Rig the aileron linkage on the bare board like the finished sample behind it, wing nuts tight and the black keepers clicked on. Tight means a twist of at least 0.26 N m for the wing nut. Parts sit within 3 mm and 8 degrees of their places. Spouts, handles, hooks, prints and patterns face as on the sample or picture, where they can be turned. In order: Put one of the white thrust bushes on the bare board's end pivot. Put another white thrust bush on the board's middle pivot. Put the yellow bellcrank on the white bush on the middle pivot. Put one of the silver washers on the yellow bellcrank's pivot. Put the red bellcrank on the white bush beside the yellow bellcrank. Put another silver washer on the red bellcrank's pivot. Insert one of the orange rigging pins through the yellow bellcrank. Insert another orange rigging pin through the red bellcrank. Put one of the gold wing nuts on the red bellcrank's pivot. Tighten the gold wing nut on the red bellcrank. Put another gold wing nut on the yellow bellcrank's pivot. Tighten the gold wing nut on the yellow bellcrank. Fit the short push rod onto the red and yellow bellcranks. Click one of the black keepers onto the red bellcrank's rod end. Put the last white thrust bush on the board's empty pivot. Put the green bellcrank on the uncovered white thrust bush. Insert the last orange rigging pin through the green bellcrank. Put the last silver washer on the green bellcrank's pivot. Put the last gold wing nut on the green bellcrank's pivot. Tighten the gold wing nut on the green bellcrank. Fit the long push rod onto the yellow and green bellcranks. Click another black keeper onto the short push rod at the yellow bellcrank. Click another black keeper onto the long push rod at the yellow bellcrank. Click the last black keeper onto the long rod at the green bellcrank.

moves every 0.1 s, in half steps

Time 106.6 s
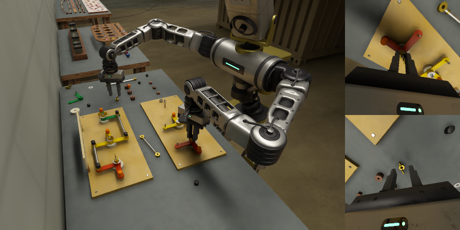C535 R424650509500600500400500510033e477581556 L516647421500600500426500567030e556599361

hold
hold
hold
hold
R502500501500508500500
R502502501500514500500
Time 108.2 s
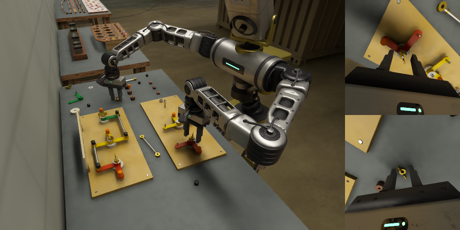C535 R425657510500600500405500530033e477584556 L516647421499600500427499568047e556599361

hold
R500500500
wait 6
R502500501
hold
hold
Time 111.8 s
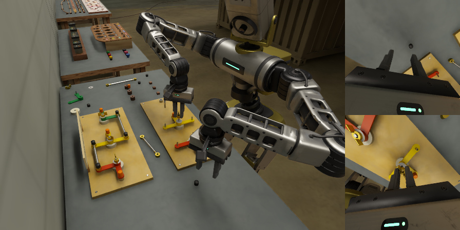C535 R503641450500600500404500527015e471564510 L524639374500600500420500560047e590595348

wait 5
R500502500
hold
R500500500
hold
hold
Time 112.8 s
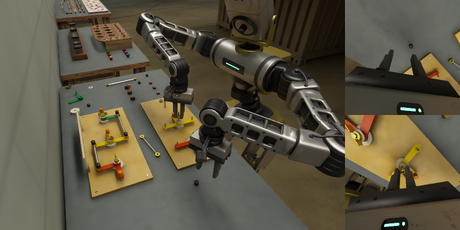C535 R504642450500600500404500527015e471565510 L524639374500600500420500560047e590595348

hold
R500502500
R501504498
R501508498
R500510500
R500512500
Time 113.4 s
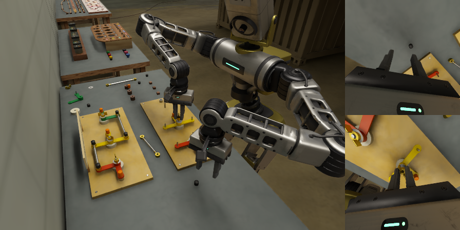C535 R504644450500600500404500528015e471565509 L524639374500600500420500560047e590595348

R500514500
R500510500
R499506497
hold
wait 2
R498504499499546502500
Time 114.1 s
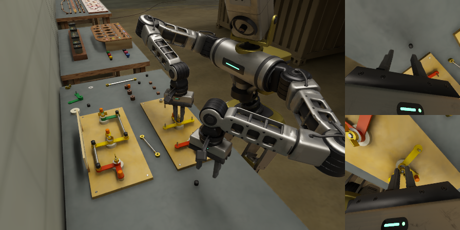C535 R504645450500600500404500527015e470566509 L524639374500600500420500560047e590595348

R498504499499592502500e506486496
R498504499499612502500
R500504500499606502531
R500504500500568500500
R500502500500526500500
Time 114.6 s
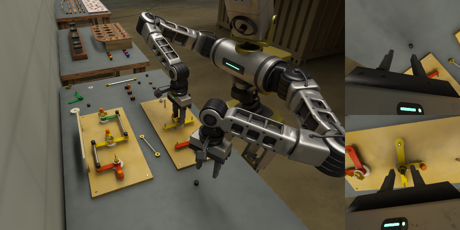C535 R504646450500600500453500589046e472564508 L524640374500600500420500560047e590595348

R498494506
R496490511
R495492513
R494498511e502492513
R489500502500492500500
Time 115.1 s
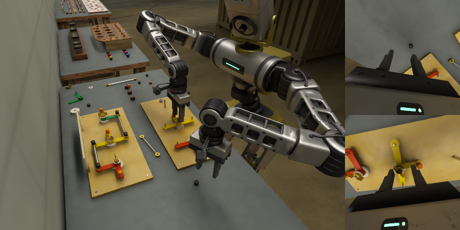C535 R503645452500600500455500589046e472563512 L524639374500600500420500560047e590595348

R480500495500484500500
R470500496500474500500
R463502502500468500500
R466500513500464500500
R474500527502464501500
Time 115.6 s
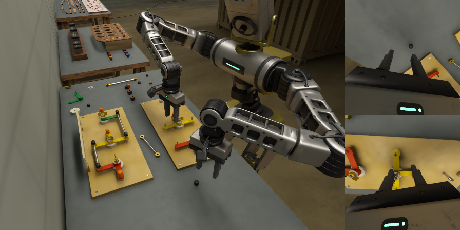C535 R495645452501600500435501576046e471565516 L524639374500600500420500560047e590595348

R492500527501464503500
R510502525499462502500
R520500520500462500500
R526500516501464498500
R529500497500464500500
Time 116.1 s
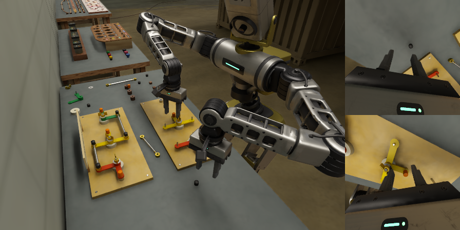C535 R498645458500600500413500550046e470566521 L524639374500600500420500560047e590595348

R528500480500464500500e501494466
R519500464500462500500e503494455
R505500455500464500500
R495500454500464500500
R489500454498464499500
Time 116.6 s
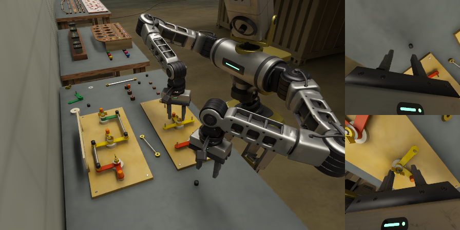C535 R501645450500600500402500518046e470566510 L524639374500600500420500560047e590595348

R477500464500464500500
R467500480500464500500
R466500499498464499500
R470500513498464499500
R479500522499464502500
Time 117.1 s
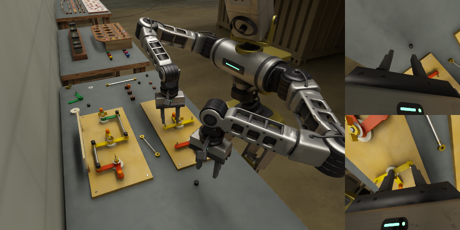C535 R494645445501600500401501484046e469570511 L524640374500600500420500560047e590595348

R491500526501464503500
R506500525500464500500
R520500522500462500500
R533500514500462500500e503492497
R541500498502464501500
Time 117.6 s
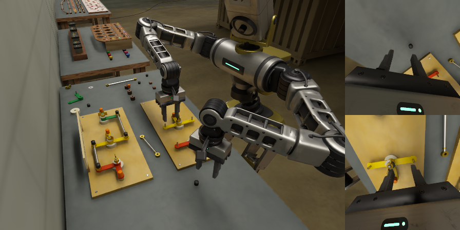C535 R496645451500600499412499452046e469570515 L524639374500600500420500560047e590595348

R538500482503464499500
R532500469501464498500
R524500462498464499500
R517500459500464500500
R501500460500464500500
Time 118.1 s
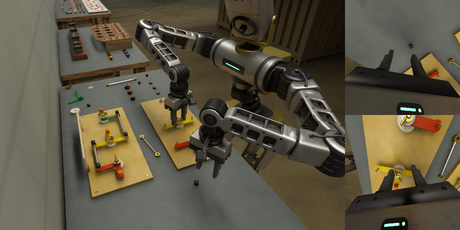C535 R504645444500600500433500425046e470570504 L524639374500600500420500560047e590595348

R485500465498464499500
R474500482498464499500
R472500501500464500500
R473500511500464500500
R474500518500464500500
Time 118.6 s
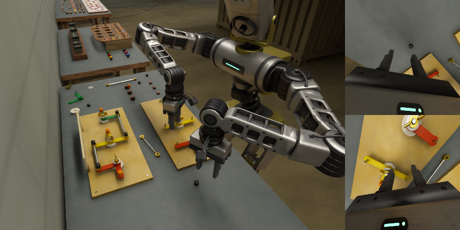C535 R499645440500600500462500408046e469573504 L524639374500600500420500560047e590595348

R490500528500464500500
R509500533500462500500
R527500526500462500500e500492511
R538500518500464500500
R537500509500472500500
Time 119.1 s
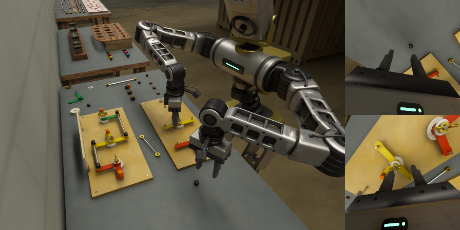C535 R501645446500600499495499400046e469572509 L524639374500600500420500560047e590595348

R528502506502480501500
R509502512500490500500
R495504520
R494506517501500498500
R498506506
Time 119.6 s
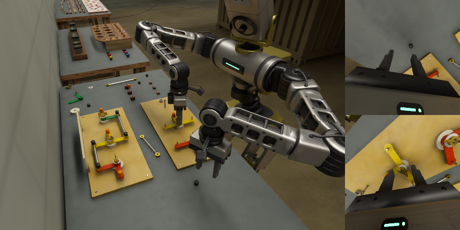C535 R504646450500600500505500400046e468573510 L524639374500600500420500560047e590595348

hold
hold
R500502500500500500462
hold
R500500500
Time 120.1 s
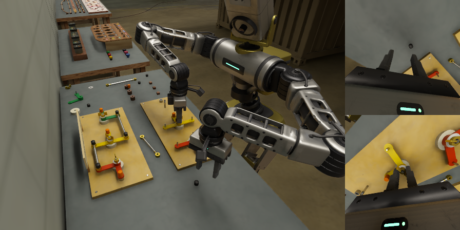C535 R504646450500600500505500400016e468573510 L524639374500600500420500560047e590595348

hold
R500500500500508500500
R500500500500546500500
R500500500500588500500
R500500500500608500500e505484498
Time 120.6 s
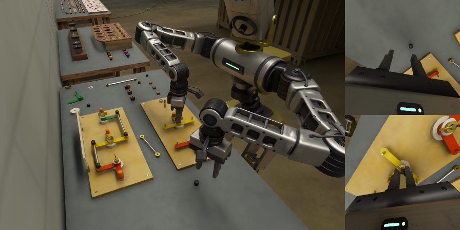C535 R504646450500600500482500402015e468573510 L524639374500600500420500560047e590595348

R500498500500604500500
R500498500500566500500
R500498500500526500500
hold
hold
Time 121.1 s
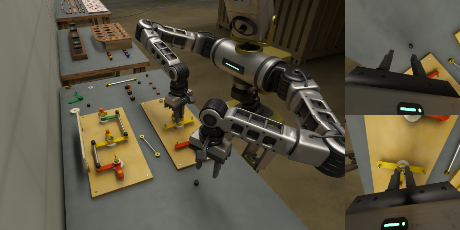C535 R504646450500600500429500429015e469571510 L524639374500600500420500560047e590595348

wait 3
R500496500
hold
hold
R500496500500534500500
R500496500500570500500
R500496500500584500500
R500496500500578500500
